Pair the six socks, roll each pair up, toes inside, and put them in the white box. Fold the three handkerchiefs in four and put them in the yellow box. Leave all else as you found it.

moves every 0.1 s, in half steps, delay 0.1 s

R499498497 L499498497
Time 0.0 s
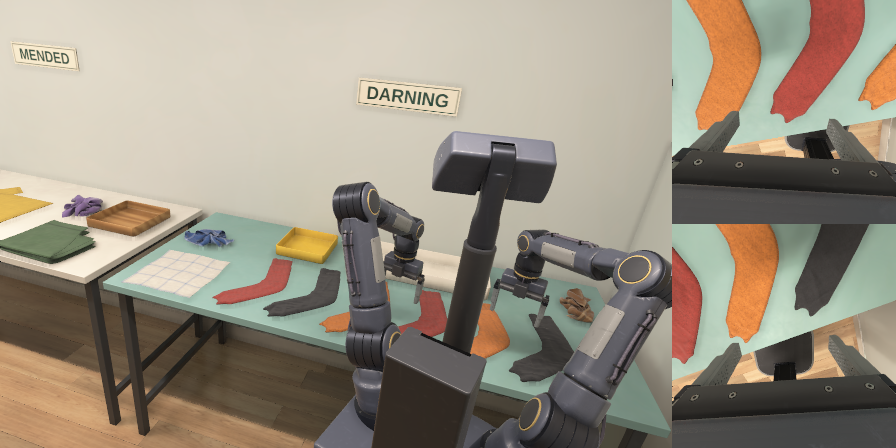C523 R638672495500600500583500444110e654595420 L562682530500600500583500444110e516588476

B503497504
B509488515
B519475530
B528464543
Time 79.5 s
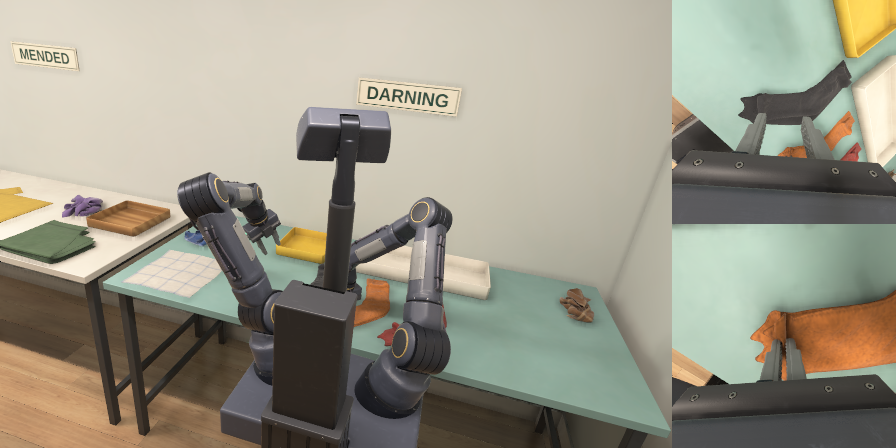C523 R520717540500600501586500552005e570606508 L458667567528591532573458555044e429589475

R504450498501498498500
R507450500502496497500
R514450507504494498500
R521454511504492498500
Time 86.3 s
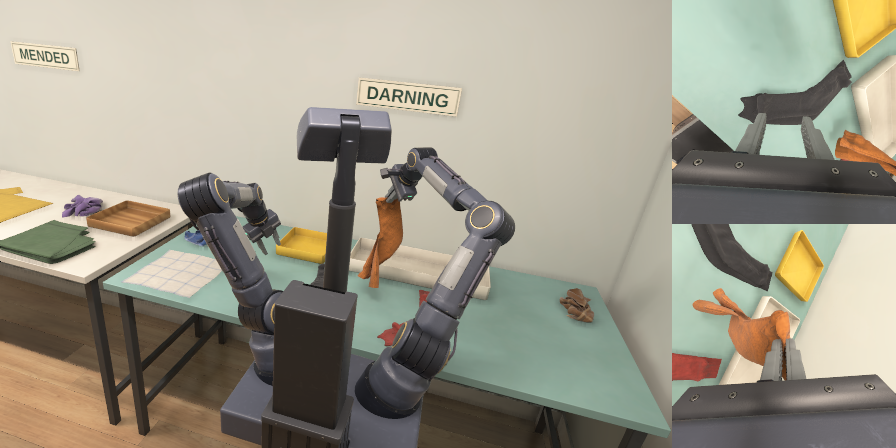C523 R553621583474577559470436571005e598596478 L458667567528591532573458555044e429590475

L521496501498496492500
L534494503498492489500
L547494505498488484500
L556494506496484481500e517492514
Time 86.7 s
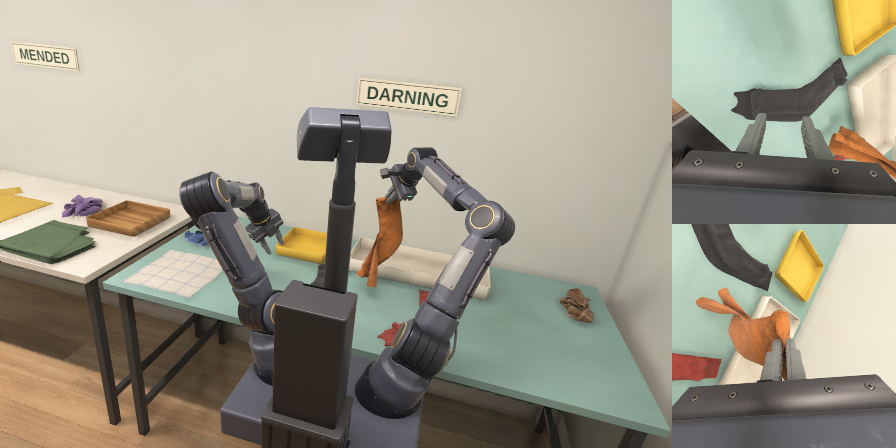C523 R553621583474577559470436571005e598596478 L462667568531590531569456558044e430589476

L568492506492480476500e523490520
L577492507488478471500e521492526
L587494506486476467500e519494529
L592494505481472464500
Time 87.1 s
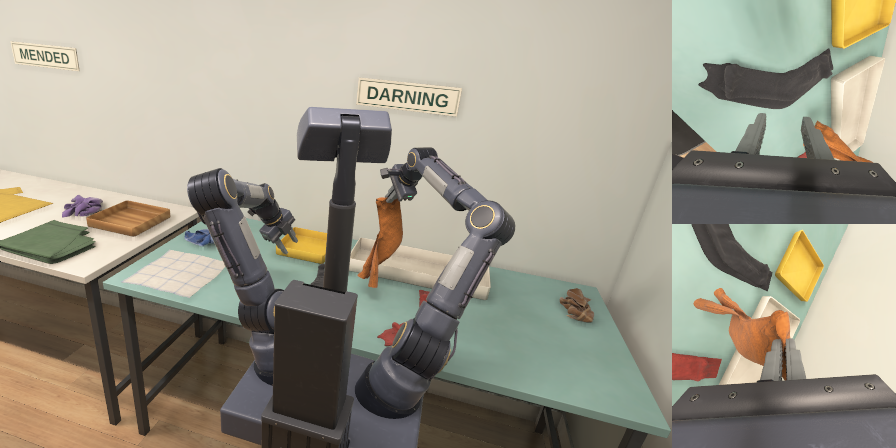C523 R553622583474577559470436571005e598596478 L475665570542585531552449569044e434587480

L598494504477470459500
L606492502470466454500
L606492502464462453500e515500546
L604492501458460451500e509504549
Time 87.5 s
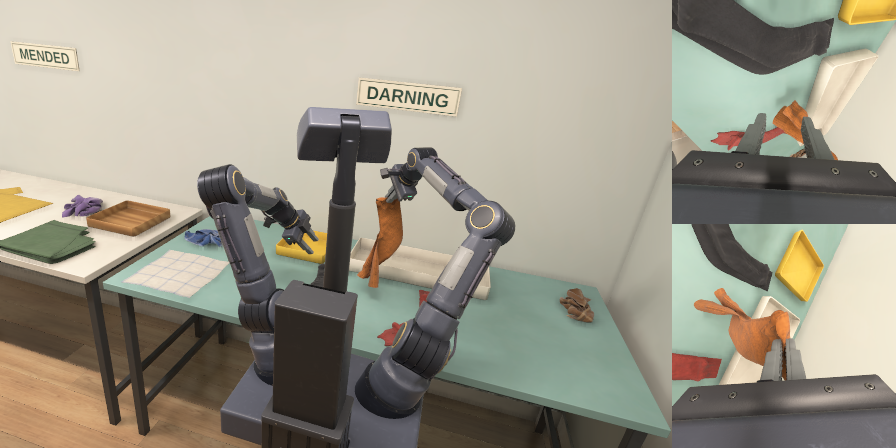C523 R553621583474577559470436571005e598596478 L496665571558576529520452585044e438587487

L600492501451456447500e505508551
L598490500445454445500e501512553
L587486502440454446500e495516554
L579482504432452443500e490520556
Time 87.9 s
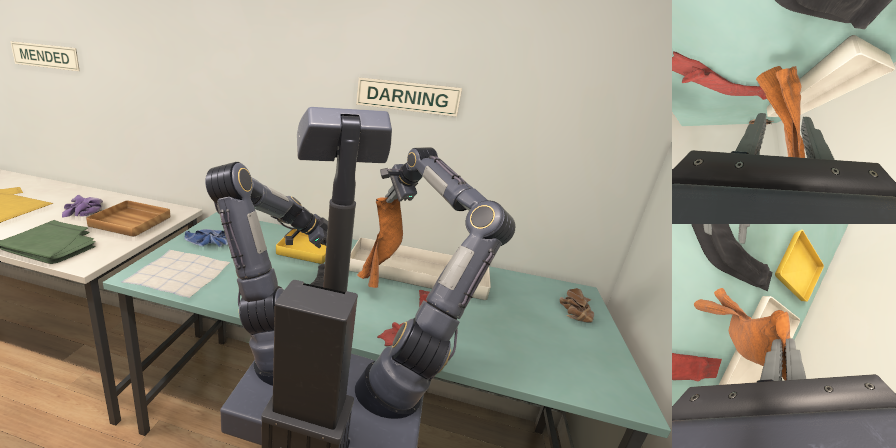C523 R553622583474577559470436571005e598596478 L517663572575560526479485597044e439588498

L570480505427452443500e484526554
L563478506420452443500e477530554
L551474507415452444500e472534551
L538472508414456446500e468536546
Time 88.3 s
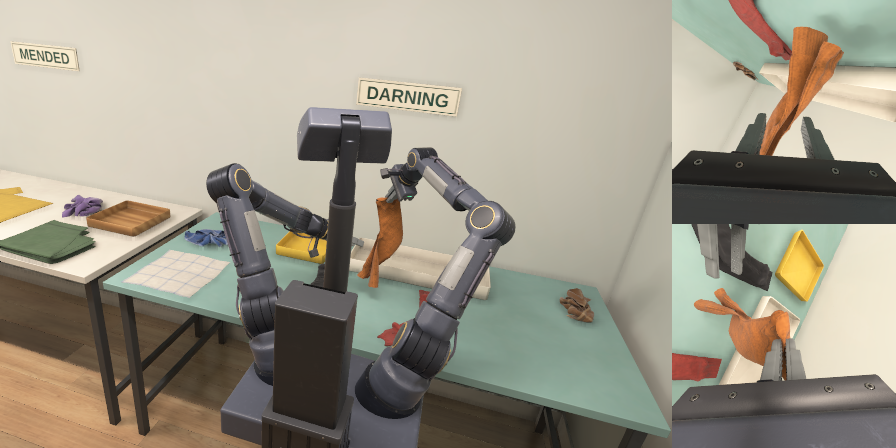C523 R553622583474577559470436571005e598596478 L532660573587541528454547575044e436593509

L529470507412458445500e463540542
L519466508409462445500e458544539
L508464505410466448500e454544530
L502462504411470449500e453546524
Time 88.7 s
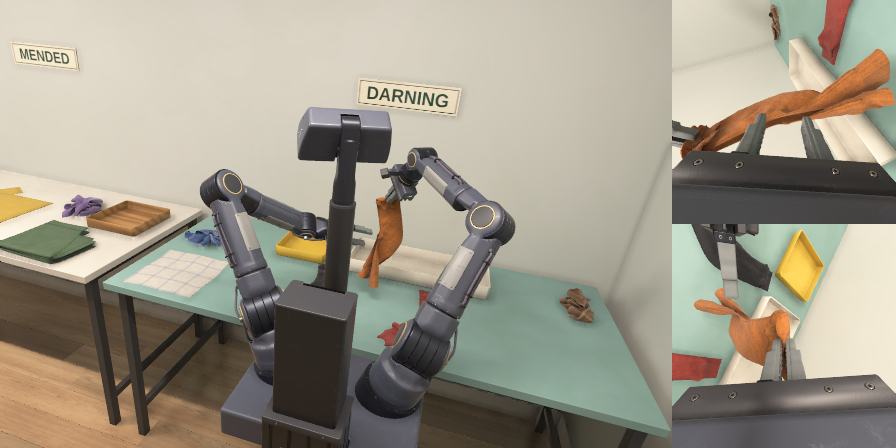C523 R553621583474577559470436571005e598596478 L539654575591526533468594515044e428601517

L496460502413472450500e452548519
L491458499416478452500e452546514
L486458496422482454500e454544508
L481456492427486455500e455544504
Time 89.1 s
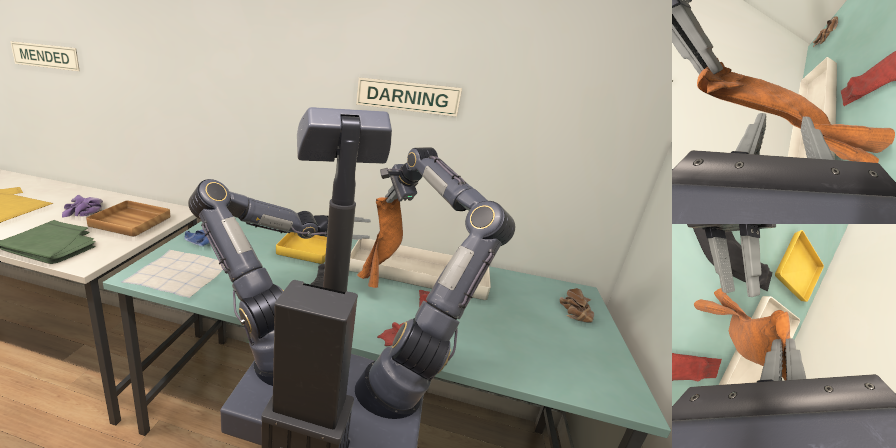C523 R553621583474577559470436571005e598596478 L538646576591516539505587451044e418610521

L479456491434490459500
L479456489439494462500
L477458487444496466500
L478462486453498469500
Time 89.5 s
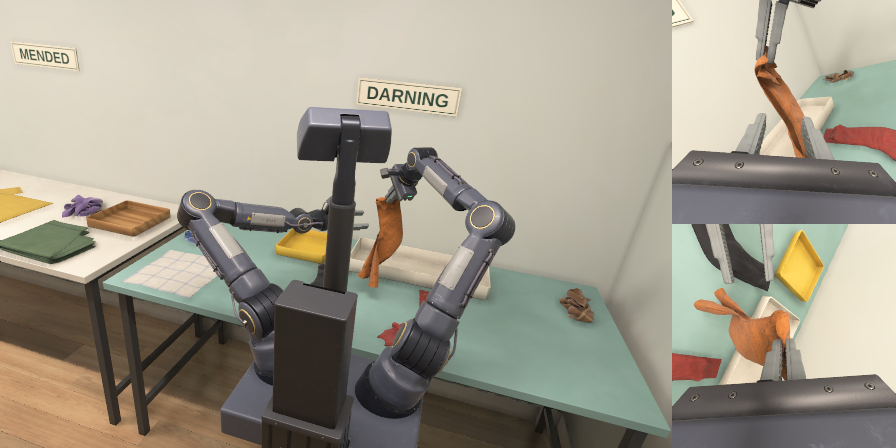C523 R553621583474577559470436571005e598596478 L534637575591508540532547418044e410618521

L480464487460500474500
L483468489467500478500
L485474490473500482500
L490480489480500487500
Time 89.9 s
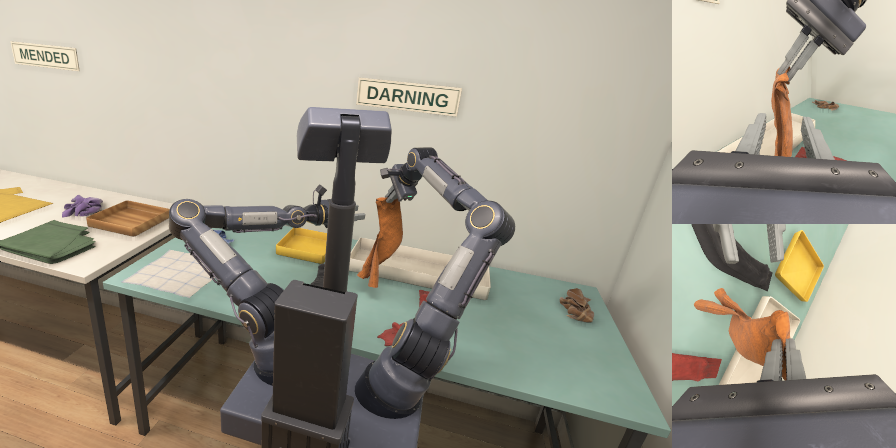C523 R553621583474577559470436571005e598596478 L529630573592503540539513409044e404624519

L493486493487500491500
L496492495
hold
hold
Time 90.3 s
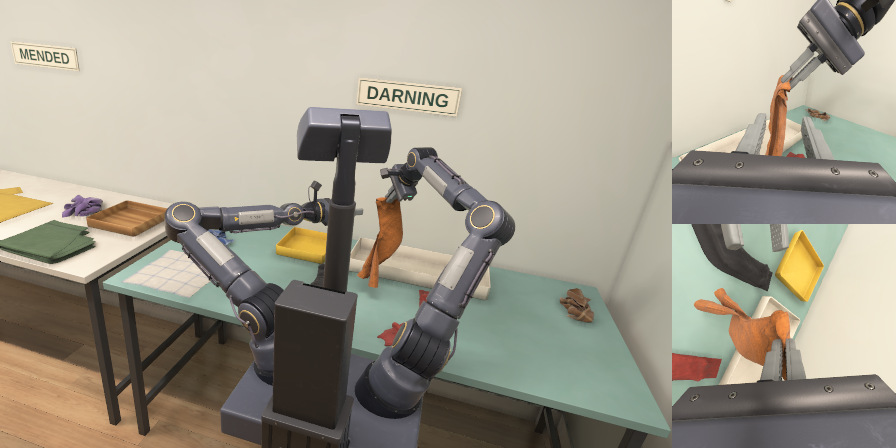C523 R553621583474577559470436571005e598596478 L528627572592501540540500408044e402626517

R488500492499500502500
R475500486499500504500
R469498482498500506500
R467498481497498508500
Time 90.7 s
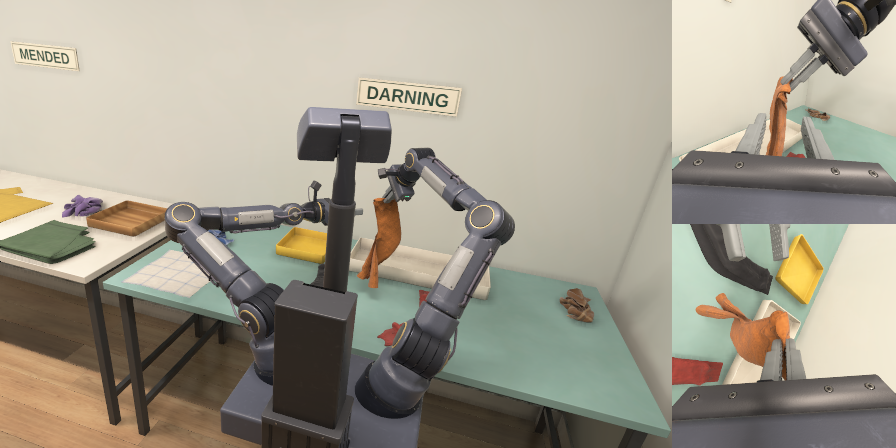C523 R549622581473576559472436571005e597595478 L528627572592500539539501408044e402626517

R469498482497498508500
R468498484497500508500
R469498482497500505500
R469498482497500505500
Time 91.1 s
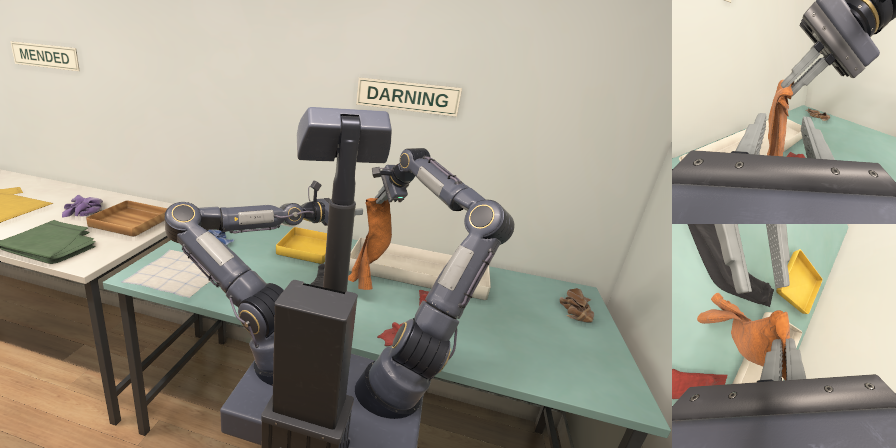C523 R543622578469576557475436572005e597595477 L528627572592500539539501408044e402626517

R470498483497500508500
R468498484497500508500
R470500483498500506500
R470498483498500506500
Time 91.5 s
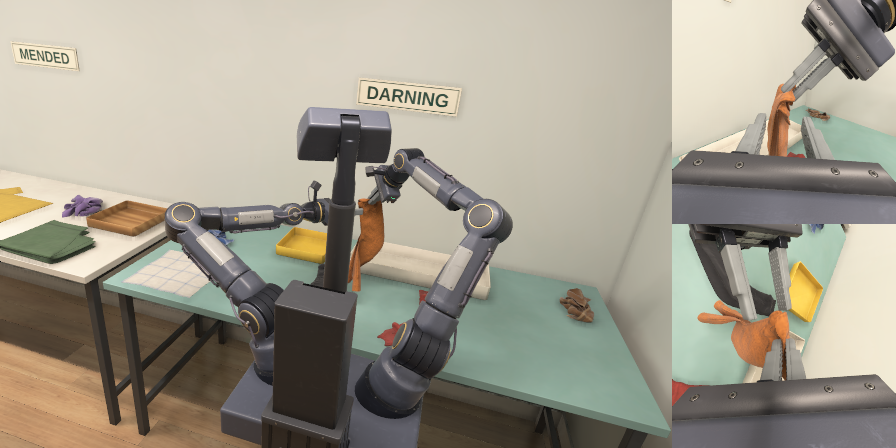C523 R536622575465576555478436574005e595594477 L528627572592500539539501408044e402626517

R470498483497500508500
R469498482497500508500
R469498482497498508500
R469498482498500506500
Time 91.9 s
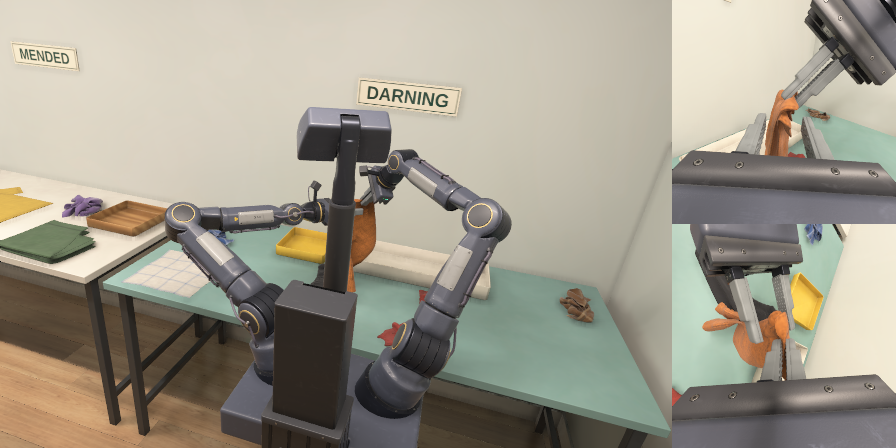C523 R530622572462575554481437575005e595593476 L528627572592500540539501408044e402626517

R470498483498500506500
R472498484498500506500
R483498489
R492498495499500502500
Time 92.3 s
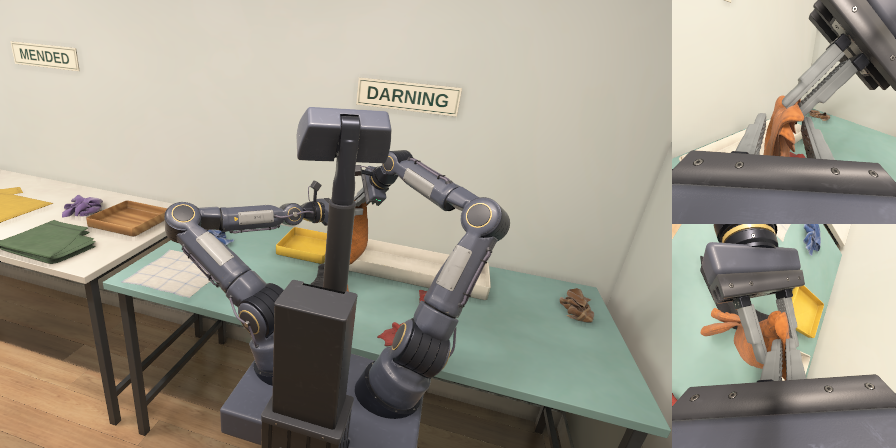C523 R524622569458574552484437576005e594593476 L528627572592500540539501408044e402626517

R499498497
hold
hold
hold
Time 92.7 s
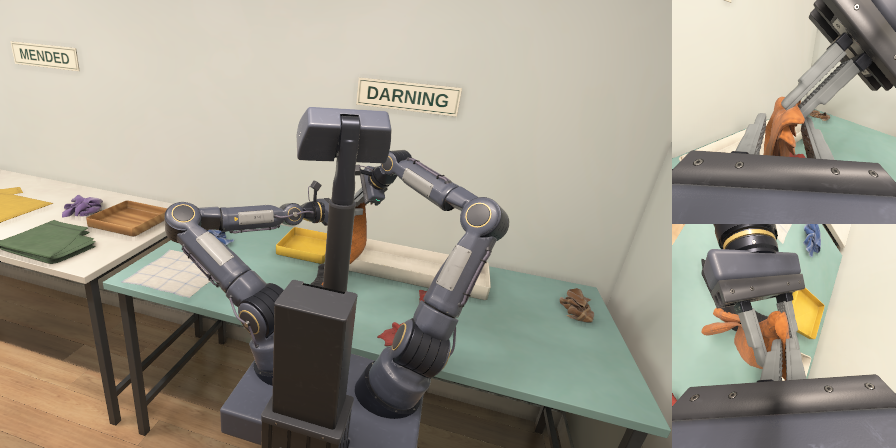C523 R523621569458574552484437576005e593593476 L528627572592500540540501408044e402626517

hold
hold
hold
hold
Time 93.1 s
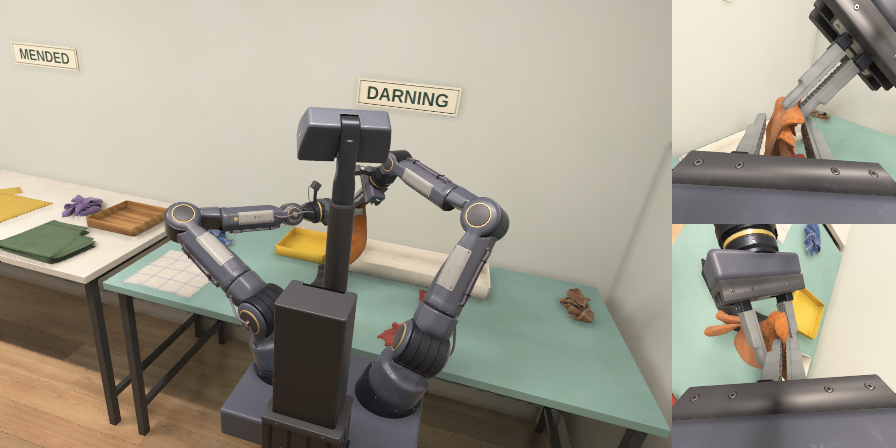C523 R523621569458574552484437576005e593593476 L528627572592500540540501408044e402626517

hold
hold
hold
hold
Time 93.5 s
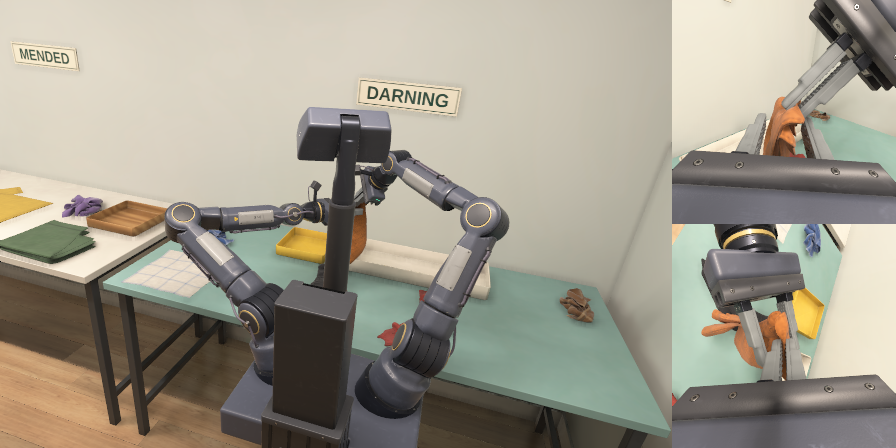C523 R523621569458574552484437576005e593593476 L528627572592500540539501408044e402626517

hold
hold
hold
hold
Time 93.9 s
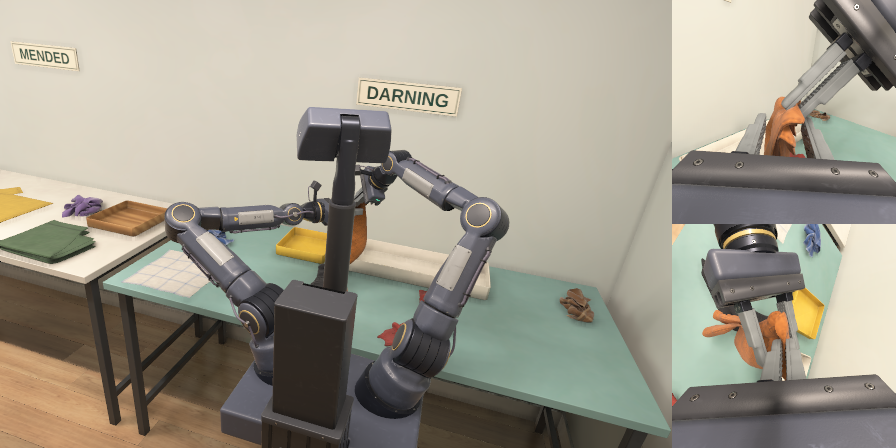C523 R523621569458574552484437576005e593593476 L528627572592500540539501408044e402626517

L502498497500500500497
hold
hold
hold
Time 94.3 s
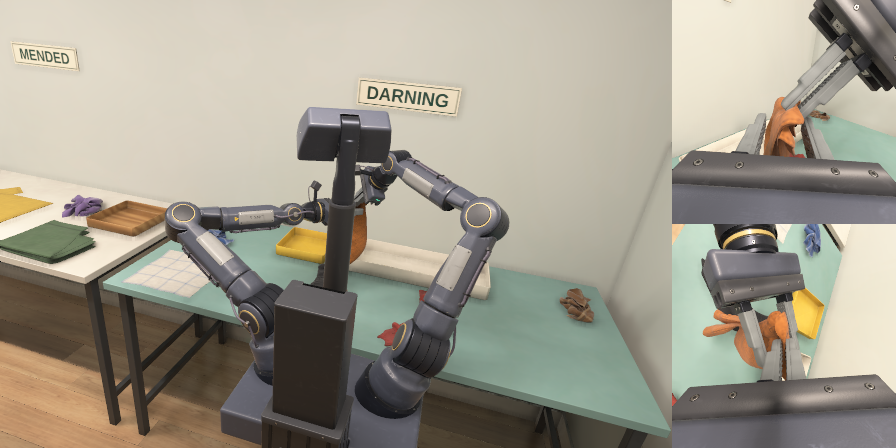C523 R523621569458574552484437576005e593593476 L528627572592500540540501408044e402626517

L499498497500500500497
hold
L499498497501500498497
hold
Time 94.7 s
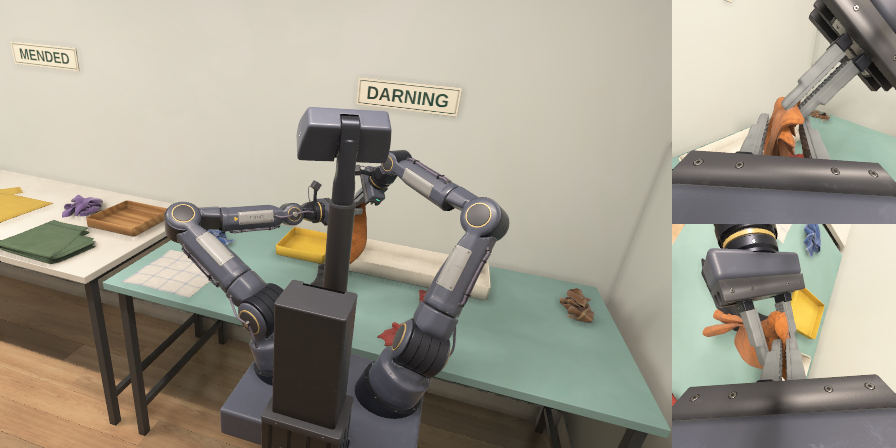C523 R523621569458574552484437576005e593593476 L528627572592500540540501408035e402626517

L501500498500502500497
hold
L502498497500500500497
hold
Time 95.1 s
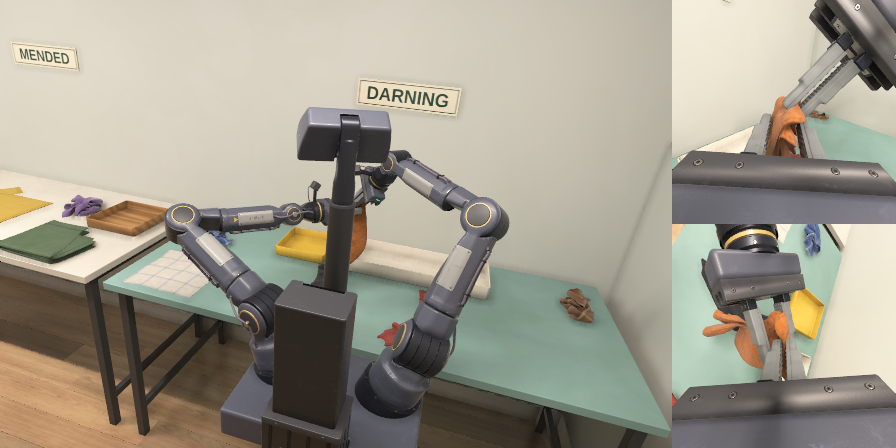C523 R523621569458574552484437576005e593593476 L528627572592500539539500408029e402627518

L501498496500500500497
hold
L501498498500500500497
L501498498
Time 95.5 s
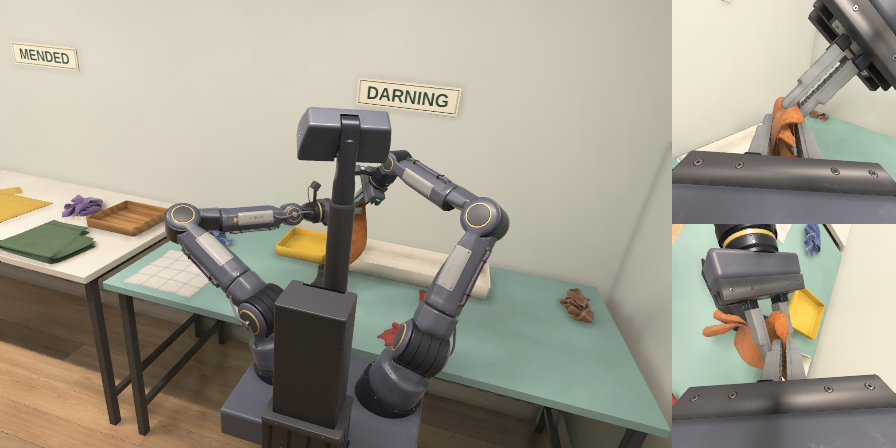C523 R523621569458574552484437576005e593593476 L528627572592500539539500408023e402627518

L501498498500500500497
hold
L499498497500500500497
hold
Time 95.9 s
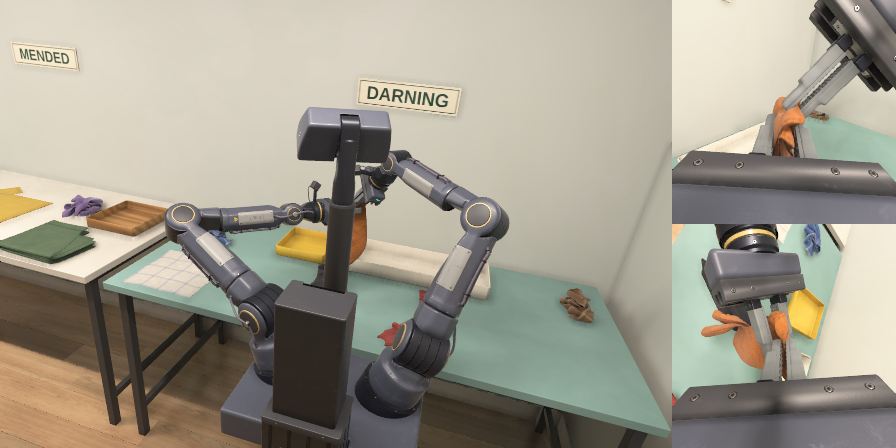C523 R523621569458574552484437576005e593593476 L528627572592500539539500408017e402627518

L502500497500500500497
L502500497
L502498497502500501497
hold
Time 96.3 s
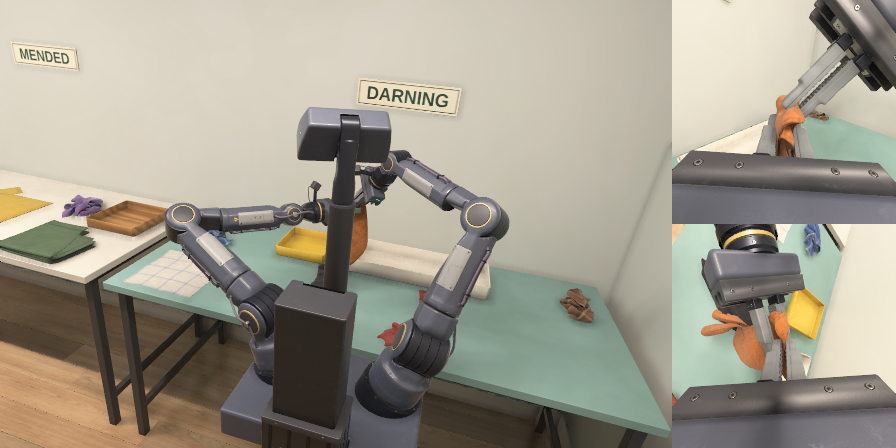C523 R523621569458574552484437576005e593593476 L528627572592500539539500408011e402627518

L499498497500500500497
hold
L501498498500500500497
L501498498
